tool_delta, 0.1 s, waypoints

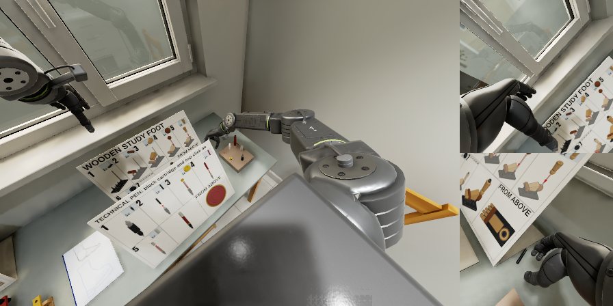R -92 650 495, -10 97 -24, -92 0 39, 30, tips 13 18 104, 20 61 105, 5 61 105, -8 34 56, -18 33 50. L -362 268 295, 0 100 0, 59 0 -81, 81, tips 13 10 103, 18 -89 104, 3 -90 105, -11 -90 102, -24 -88 86. Base. Head -36 55. Camera 710, 0 82 57, 100 0 0

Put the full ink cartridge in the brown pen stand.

R513508529500500500499t500500500i500500500m500500500r500500499l501500499 L500500500500500500500 B501500501 E501500
